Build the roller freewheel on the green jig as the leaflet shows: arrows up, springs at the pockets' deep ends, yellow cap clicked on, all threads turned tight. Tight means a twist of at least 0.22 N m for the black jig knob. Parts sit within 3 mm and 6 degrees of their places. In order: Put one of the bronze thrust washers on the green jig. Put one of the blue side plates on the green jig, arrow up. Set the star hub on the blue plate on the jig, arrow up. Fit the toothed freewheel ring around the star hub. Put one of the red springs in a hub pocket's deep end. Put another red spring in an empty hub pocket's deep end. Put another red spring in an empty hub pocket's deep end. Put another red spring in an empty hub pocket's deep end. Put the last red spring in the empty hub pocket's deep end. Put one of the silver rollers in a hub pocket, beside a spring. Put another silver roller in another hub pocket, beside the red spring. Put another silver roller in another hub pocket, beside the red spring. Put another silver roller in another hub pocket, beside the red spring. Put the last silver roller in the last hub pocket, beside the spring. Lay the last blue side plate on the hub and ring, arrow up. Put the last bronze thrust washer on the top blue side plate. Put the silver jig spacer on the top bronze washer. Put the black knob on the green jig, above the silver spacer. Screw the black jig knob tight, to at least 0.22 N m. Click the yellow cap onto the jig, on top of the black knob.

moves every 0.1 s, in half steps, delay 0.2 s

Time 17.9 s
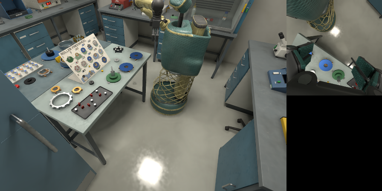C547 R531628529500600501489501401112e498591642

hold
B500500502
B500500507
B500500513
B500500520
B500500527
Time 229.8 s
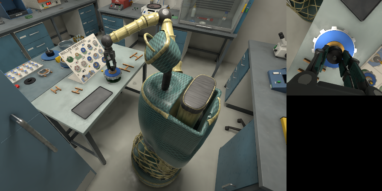C547 R439680501501600500403500526040e547592544

R500502496500582500500
R500502496500538500500
hold
hold
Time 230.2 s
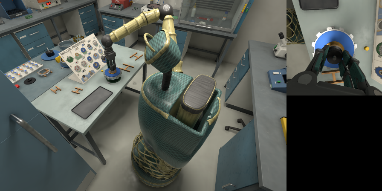C547 R439680501500600500440500580040e547583536

R499502496500500500510
R499502496500500500509
hold
hold
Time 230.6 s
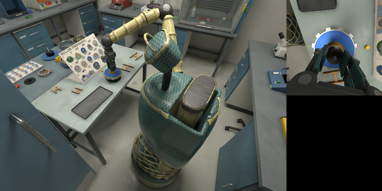C547 R439681501500600500441500581049e547582535

R502498499501490502500e504510511
R500498500501450502500
R500500500500410500500e502546540
R500502500500394500500e499554543
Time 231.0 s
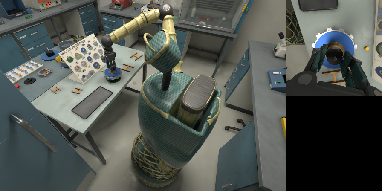C547 R439680500500600500435499576049e547583536

R500500500500392500500e500552540
R500498500502392499500e496548536
R500500500502392499500
R500502500500392500500e498542529
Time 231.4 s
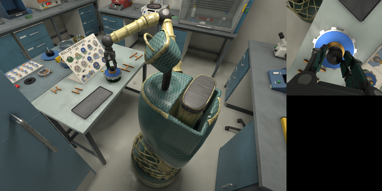C547 R439680501500600500400500507049e548593544

R499500498500392500500e496546529
R500500500502392499500
R500500500502392499500e495538521
R499498498502392499500e493542522
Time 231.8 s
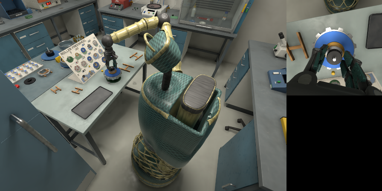C547 R439681501500600500434500425049e547604552

R500500500500392500500
R500500500500394500500e496534517
R499500498502396499500
R499502498502396499500e493532515
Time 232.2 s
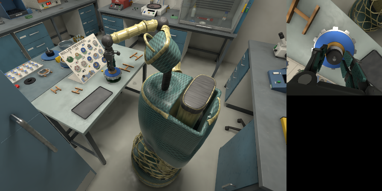C547 R439680501500600500509500400049e546612556

R499500498500396500500
R500500500500396500500e495534515
R500500500502398499500
R500500500502398499500e493530511
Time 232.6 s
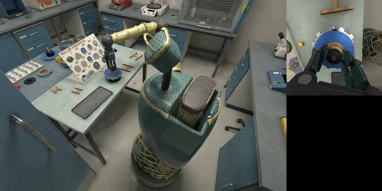C547 R439681501500600500570500429049e545617558

R500498500500396500500
R500500500500396500500e495528510
R500500500502398499500
R499502498502398499500e493528509
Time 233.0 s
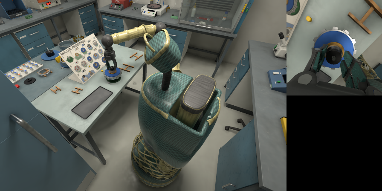C547 R439680501500600500600500499049e544624561

R499500498500396500500
R500500500500396500500e495528508
R500500500502396499500
R499500498502396499500e492526507
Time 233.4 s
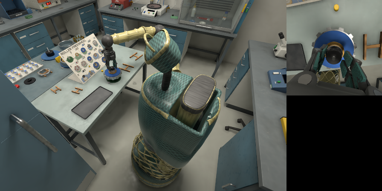C547 R439681501500600500572500569049e543629563

R499500498500398500500
R500500500500414500500e496522506
R500500500500452500500
hold
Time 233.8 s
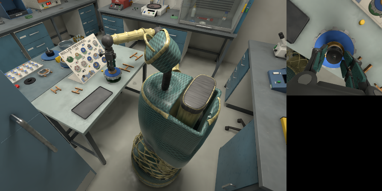C547 R439681501500600500504500600049e541634564

hold
R499498498500502500479
hold
hold
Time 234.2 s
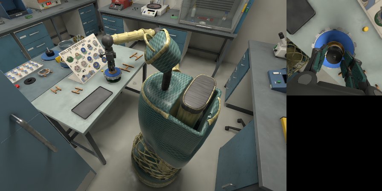C547 R439681501500600500491500600049e541636565

R501500502
R501500502500516500500
R501500502500556500500e503488497
R500500500500590500500
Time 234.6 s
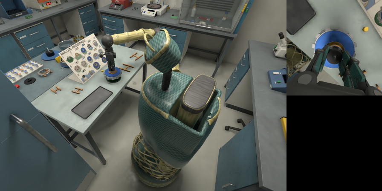C547 R439681500500600500492500600040e541636564

R501500502500604500500e506476493
R501500502500604500500
R501500502498604501500e508478493
R501500502498606501500e509480495
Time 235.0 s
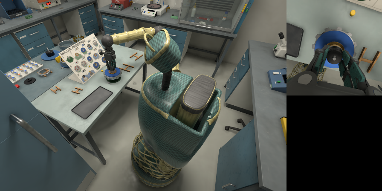C547 R439681500500600500554500584040e542632563

R501500502498606501500
R501500502498606501500e511476494
R501500502498606501500
R503500501499606503500e510476492
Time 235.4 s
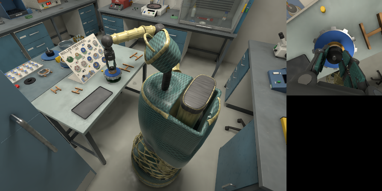C547 R439681500501600500598500522040e543626562

R503500501501606502500
R503500501500606500500e509474490
R503500501500606500500
R503500501500606500500e508470488
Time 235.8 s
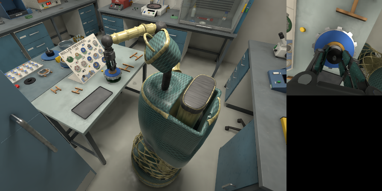C547 R439681500500600500585500447040e544621560

R503500501500606500500
R504500499500604500500e506470487
R504500499500604500500
R504500499500604500500e504468483
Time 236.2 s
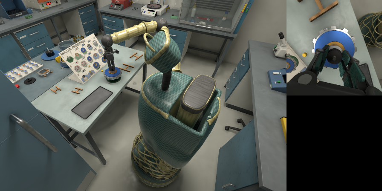C547 R439681501500600500522500403040e545614557

R504500499497606499500
R504500499497608499500e506466481
R503500497497610499500e506466481
R503500497498610501500
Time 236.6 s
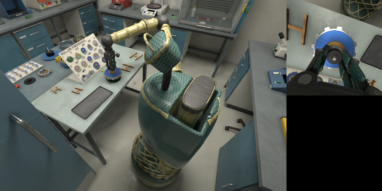C547 R439681501500600500447500415040e546607553

R501500497498610501500e505460474
R501500497498610501500
R501502497498610501500e505458473
R501502497498610501500e502460471
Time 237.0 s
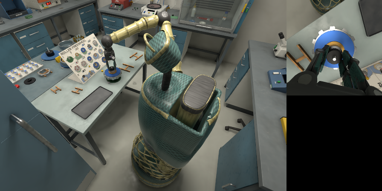C547 R439681501500600501402500481040e547599548

R500502496498610501500
R500502496498610501500e502452461
R500502496498588501500
R501502497498548501500
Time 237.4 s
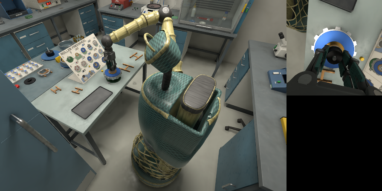C547 R439681501500600500419500559040e547588541

hold
R501502497500502500500
hold
R500502496500500500510
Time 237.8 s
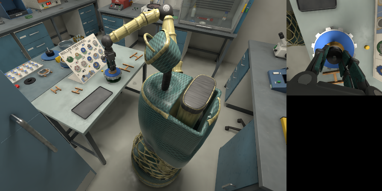C547 R439681501500600500441500581039e547583536

hold
hold
hold
R500498500500480500500e501516515
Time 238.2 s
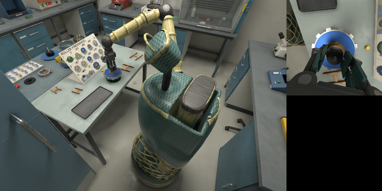C547 R439681500500600500441500581050e547583536

R500498500500438500500
R499500503500408500500e502546540
R500500500500396500500e501552542
R500502500500394500500e500548539
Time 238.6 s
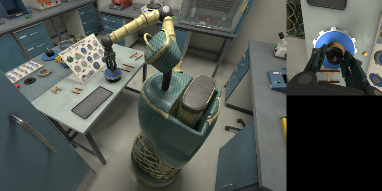C547 R439681501500600500419500559050e547586539

R500500500500394500500e498546533
R500500500502396499500e496544529
R500500500502396499500
R499500498500396500500e497538525
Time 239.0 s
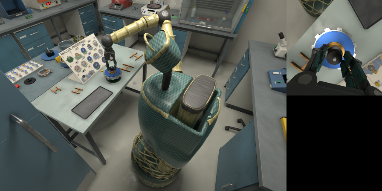C547 R439681501500600500401500484050e547597547

R499500498500394500500
R500502500500396500500e496540523
R500500500500394500500
R500500500502394499500e494538519
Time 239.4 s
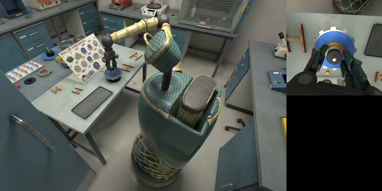C547 R439681501500600500442500418050e547605552

R500500500502396499500
R500500500500396500500e496534517
R499498498500394500500
R500500500502394499500e494530513
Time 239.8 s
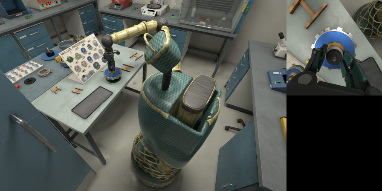C547 R439681501500600500518500402050e546613556

R499500498502396499500e495534515
R500500500500396500500
R500500500500396500500e496530512
R500500500500394500500
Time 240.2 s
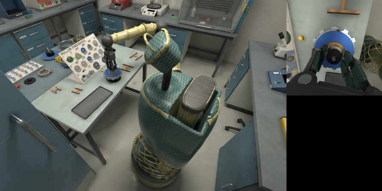C547 R439681500500600500583500444050e544620559

R499502498502394499500e493528509
R499500498502396499500
R500500500500396500500e495528508
R500500500500414500500
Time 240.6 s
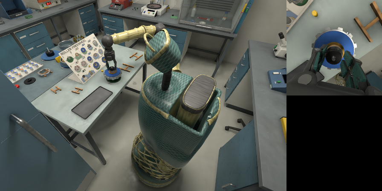C547 R439681501500600500598500520050e543626562

R500500500500456500500
R499500498500488500500
hold
R500500500500500500479
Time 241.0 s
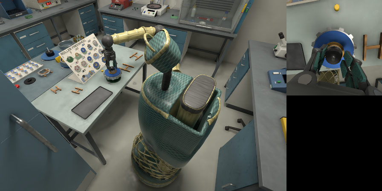C547 R439681501500600500577500564050e542630563

hold
hold
hold
R502500499502520499500
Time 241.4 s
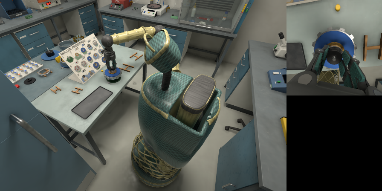C547 R439681500500600499577500564040e542630563

R502500499500562500500e503488497
R502500499500594500500
R502500499500604500500e506476493
R502500499500606500500
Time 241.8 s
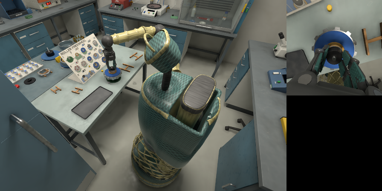C547 R439681500500600500592500539040e543628562

R502500499498608501500e507476491
R502500499498608501500
R502500499498606501500e507474491
R502500499498606501500
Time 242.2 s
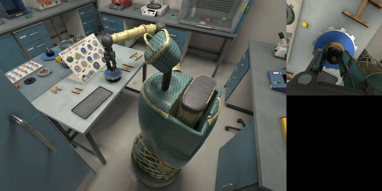C547 R439681500500600500592500461040e544623561

R502500499498606501500e508472488
R502500499498608501500
R502500499498606501500e506472487
R502500499498606501500
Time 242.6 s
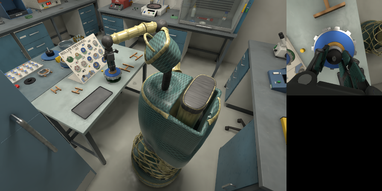C547 R439681501500600500538500407040e545616558

R502500499497606499500e504468483
R502500499497606499500e504470483
R502500499498606501500e506468483
R502500499498608501500
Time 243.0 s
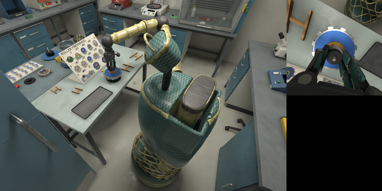C547 R439681501500600501461501408040e546609555

R502500499496608501500e507464478
R502500499496608501500e507468480
R502500499496606501500e507466478
R501500497499606503500e507460474
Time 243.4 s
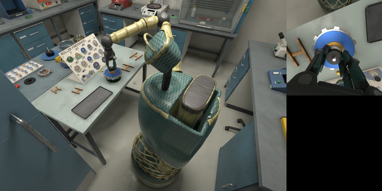C547 R439681501501600501407501464040e546601550

R501500497499606503500
R501500497499608503500e506456466
R501500497501608502500e504456464
R501500497501586502500
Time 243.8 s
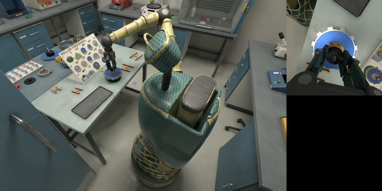C547 R439681501501600500409501541040e547592544

R501500497501546502500
hold
hold
R501500497501500502510
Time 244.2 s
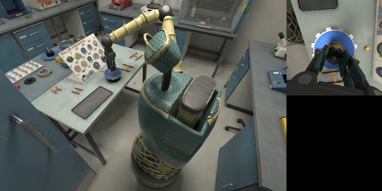C547 R439681501501600500439500579040e547585538

R501500497501500502509
hold
hold
R500500500500496500500
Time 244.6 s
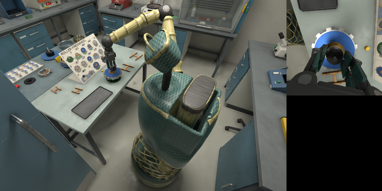C547 R439681501500600500439500579049e547584537

R500500500500460500500e501522519
R500500500500418500500e501542536
R500500500500398500500e500550540
R500500500502394499500e499548537
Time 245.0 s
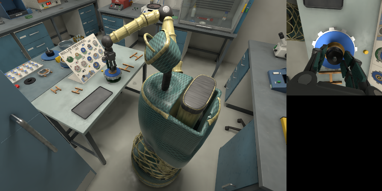C547 R439681500500600500424500565049e548586539

R500500500502394499500
R500500500500394500500e496542529
R500500500500394500500e497546531
R500500500502398499500
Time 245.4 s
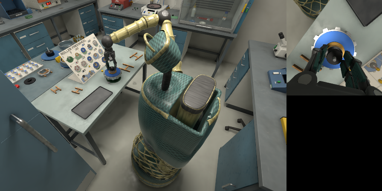C547 R439681501500600500400500491049e547596547

R500500500502434499500e497526514
R499500498500476500500
hold
R499500498500500500480
